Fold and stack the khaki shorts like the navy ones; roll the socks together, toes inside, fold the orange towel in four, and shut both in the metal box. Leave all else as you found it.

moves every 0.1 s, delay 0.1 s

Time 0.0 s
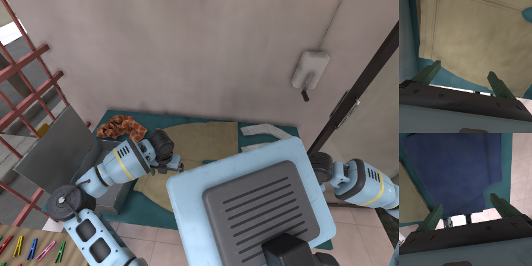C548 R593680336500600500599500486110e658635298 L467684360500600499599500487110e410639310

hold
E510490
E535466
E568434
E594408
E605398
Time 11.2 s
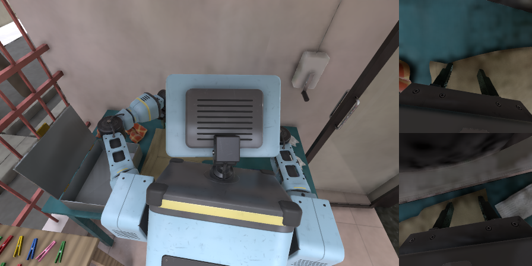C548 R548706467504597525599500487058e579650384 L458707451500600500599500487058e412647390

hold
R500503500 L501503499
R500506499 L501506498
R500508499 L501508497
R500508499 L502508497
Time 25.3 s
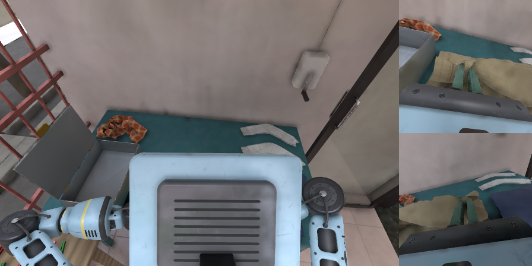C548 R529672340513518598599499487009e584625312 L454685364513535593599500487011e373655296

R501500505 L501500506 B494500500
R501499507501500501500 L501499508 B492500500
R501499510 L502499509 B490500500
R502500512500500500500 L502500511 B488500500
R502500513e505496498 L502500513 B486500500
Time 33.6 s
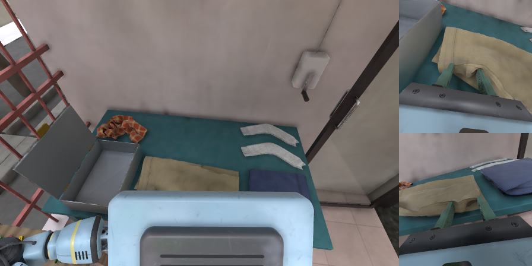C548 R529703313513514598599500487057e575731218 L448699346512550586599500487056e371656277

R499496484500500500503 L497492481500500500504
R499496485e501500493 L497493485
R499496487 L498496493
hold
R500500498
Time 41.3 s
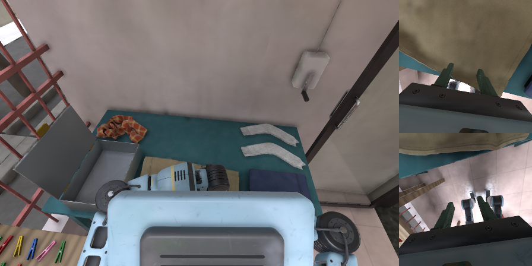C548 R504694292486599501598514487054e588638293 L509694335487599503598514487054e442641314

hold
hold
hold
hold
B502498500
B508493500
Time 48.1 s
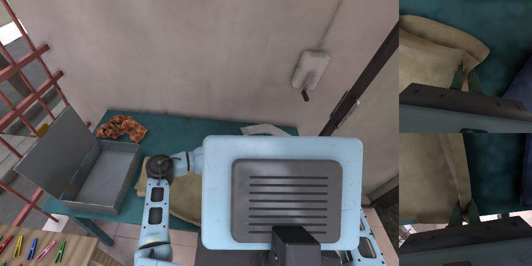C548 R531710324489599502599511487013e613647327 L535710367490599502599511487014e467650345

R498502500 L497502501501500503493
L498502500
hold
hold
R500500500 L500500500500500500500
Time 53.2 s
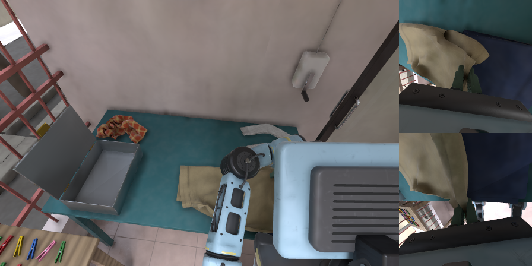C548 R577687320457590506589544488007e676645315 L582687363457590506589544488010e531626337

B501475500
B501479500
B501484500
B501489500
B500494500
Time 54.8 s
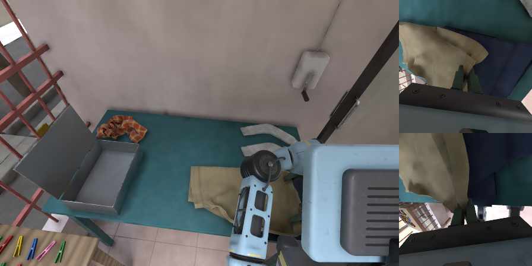C548 R592692319457590506589544488007e692647313 L596692362456590506589544488010e548628336

R505517500 L508516499
R505516499500500499500 L507514500500500499500
R505514499 L507512499500500498500
R504512500500500499500 L506510499500500498500
R504511500499500498500 L506510499500501498500
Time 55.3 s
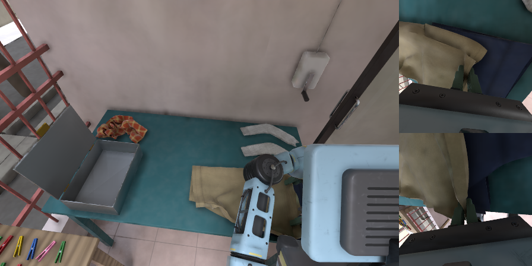C548 R594701319458590506590543488007e694653312 L600699361458590506590543489010e551634336

R504510500 L505509499
R504508499500500499500 L504507500499500499500
R503505499 L503504500
R501503500 L501502500500500499500
hold
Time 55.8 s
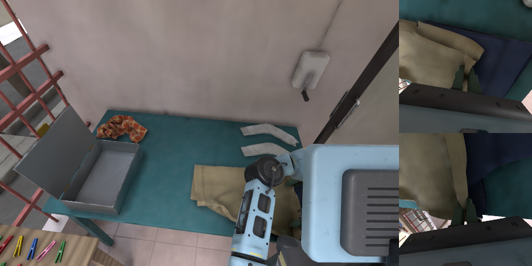C548 R596704319459591506590541488007e695655311 L602703361459591505590541488010e553636336

hold
L501501500
R501501500500500499510 L502501500500500500510
R503500499500500499505 L504499500
R505498499500500500515e504494498 L505498499500500499515
R507497499 L506497499e504496498
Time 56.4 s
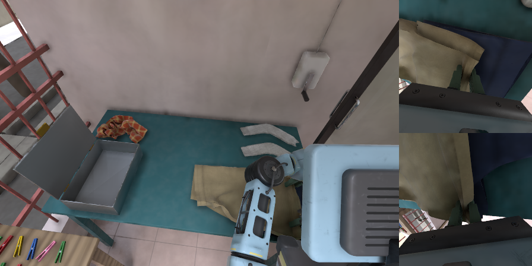C548 R596704319460591506591541488016e695655311 L602703361459591506590541488020e553636336

R506497499499500500517 L506497499500500500513e506496497
R506498499 L506497499
R507498500500500499513 L505498499500500500513
R506497500 L505496500
R507495499500500499500 L505494499499500498500
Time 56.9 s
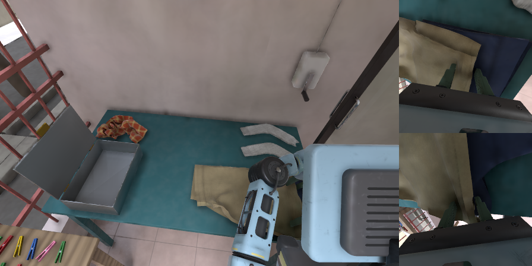C548 R599702318459591505590541488049e698653310 L605701361460591506591541488050e556635335

R510490499499500497500 L504490499499500496500
R512485498499500495503 L502486500499500493500
R512483498500500495500 L501484500499500492500
R513483498500500495500 L501483500499500492504
R513482498499500494500 L502482500499500492500
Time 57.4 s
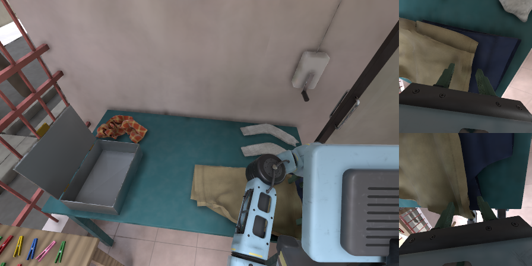C548 R605696318465594505593535488053e700648308 L607695360468595505594532487050e552632336

R513483498499500494500 L502483500499500491500
R512484499499500495500e501492498 L502484500498500492500e486491501
R509488499499500496503e501488498 L501487500499500494500
R505495499
hold
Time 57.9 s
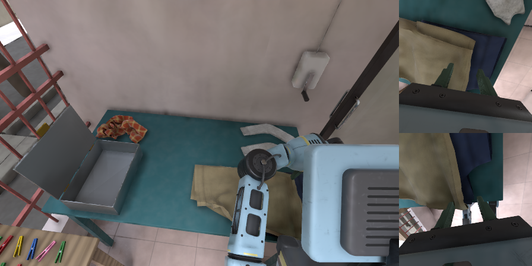C548 R611688317474596503596526487053e702640307 L608686360482598503598518487054e544628337

hold
hold
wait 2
R500500502500500499500 L489498498499500499500
R500499505500500498500 L476496496
R499499506500500497500 L468495496500500498500
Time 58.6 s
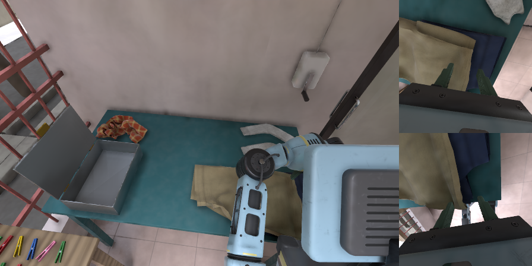C548 R612687317475597503596525487056e701639307 L607686360483599502598517487054e542628337

R500500506499500496500 L465495496500500498500e459493501
R499500506499500496500 L462494495499500498500e459492499
R498500507500500496500 L461494495499500498500
R496500510500500496500 L458494495499500498500
R494500513499500495500 L456494495499500498500
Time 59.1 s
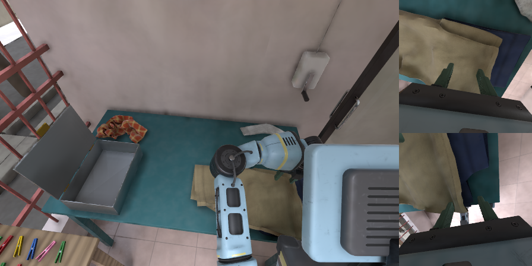C548 R611687321481598503597519487056e697637309 L587683357487599502598513487054e519625338

R490501516499500495500 L455493494500500497500
R484501519499500495500 L454493494500500497500e452497484
R479501522500500494500 L453493494499500498500
R475501524500500494500 L454493494499500498500
R472502525500500495500 L454493494499500498500
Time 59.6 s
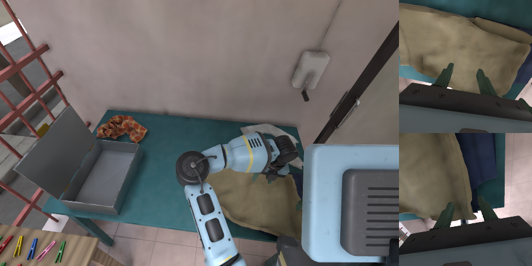C548 R604687330491600501599509487056e684635316 L562679354492600502599508487054e493625330

R471502526500500495500 L455493494499500498500
R472502525499500495500 L458494494499500498500
R472502525499500496500 L459494495499500498500e466506473
R474502523500500496500e461497504 L462494496500500498500e470505473
R477502521500500496500 L464494496500500498500
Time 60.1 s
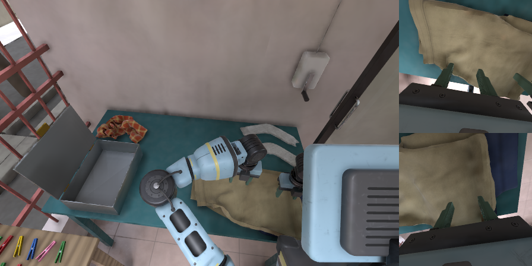C548 R589689344501600499599499487056e662635322 L538675350497600501599503486054e471629316

R480501518500500496500 L468495495
R484502514500500497500 L473496496499500499500
R492501508 L485497499
R498500503 L495499500
hold
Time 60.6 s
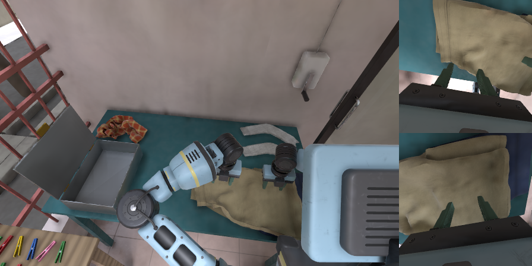C548 R579689352507600498599493487056e645635322 L522673348500600500599500486054e460633305

hold
hold
B500502500
B500506500
B501510500
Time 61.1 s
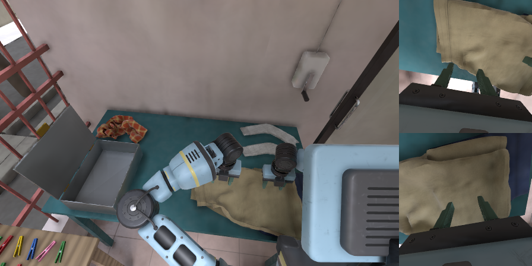C548 R579689353507600499599493487056e645635322 L522673348500600500599500486054e460633305

B501514500
B501518500
B501521500
B502524500
B502527501
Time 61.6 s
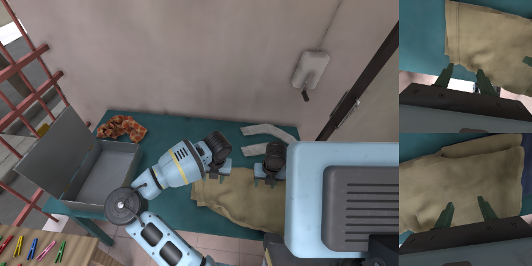C548 R569689354507600499599493487056e637635324 L513673350500600500599500486054e452633307

B502530501
B502533500
B502535500
B502535500
B502536500
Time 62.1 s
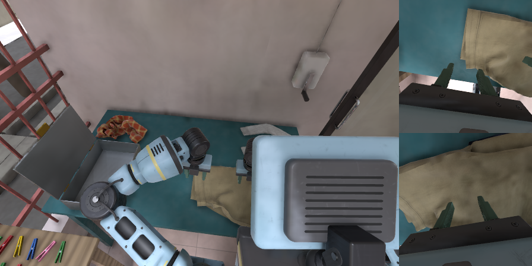C548 R552689358507600499599493487056e620635327 L495673354500600500599500487054e435633310

B502537500
B502538501
B502538501
B503537500
B503536500
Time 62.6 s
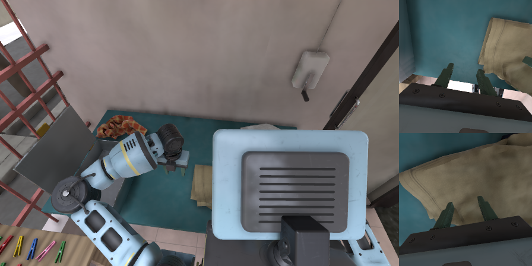C548 R531689362507600499599493487056e600635332 L475673357500600500599500487054e415633314

B502534500
B502533500
B502531500
B501528501
B501525501
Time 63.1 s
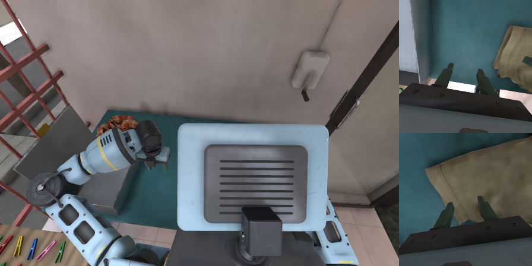C548 R514689366507600499599493487056e582635335 L457673361500600500599500487054e397633318

B501521500
B501517500
B501514500
B501511500
B501507500
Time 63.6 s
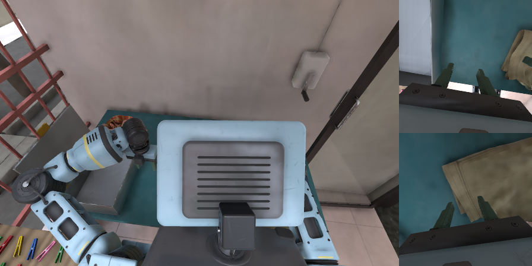C548 R503689368507600499599493487056e571635338 L447673363500600500599500487054e386633320

hold
hold
hold
hold
hold
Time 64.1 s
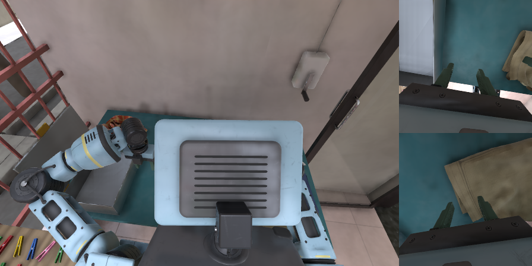C548 R503689368507600499599493487056e569635338 L446673363500600500599500487054e384633320

R500504500500500500503
R499508500
R499513500
R498516500
R498519500500500501500
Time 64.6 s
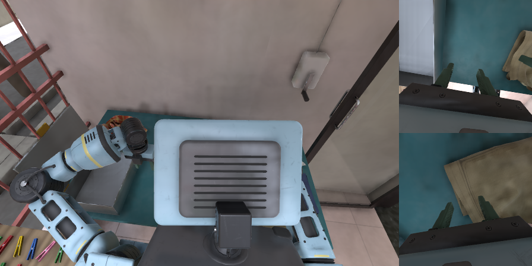C548 R502693368507600499599493487059e569637338 L446673363500600500599500487054e384633320

R497521500
R498522500
R498522499501500501503
R498520500
R498518500e498507500
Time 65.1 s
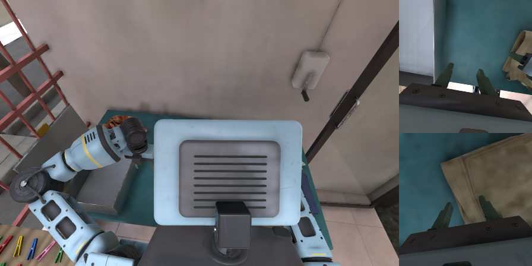C548 R501705368506600499599494487062e569644339 L446673363500600500599500487054e384633320

R498514500
R499510500
R499505500
hold
hold
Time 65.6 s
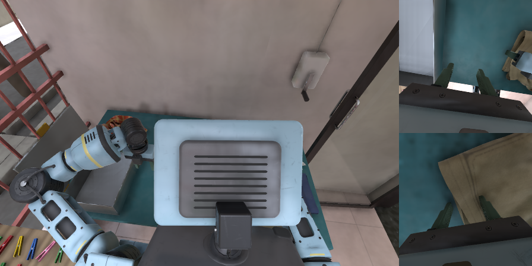C548 R500710368506600500599494487062e568646339 L446673363500600500599500487054e384632320

R501503499499501500492
R503502499499501500485
R503502499500500500500
R503502500500500500490
R504502500500500500490
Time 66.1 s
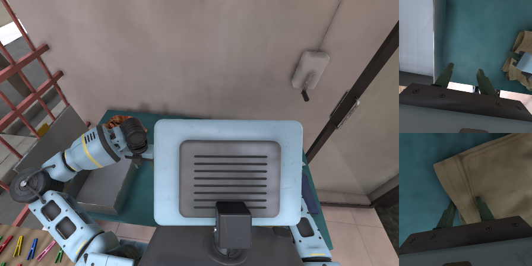C548 R501710368507600499599493487042e568646339 L446673363500600500599500487054e384633320

R504503499500500499492
R505503499
R505503499499500499490
R505503500499500498500
R504503500499500498493
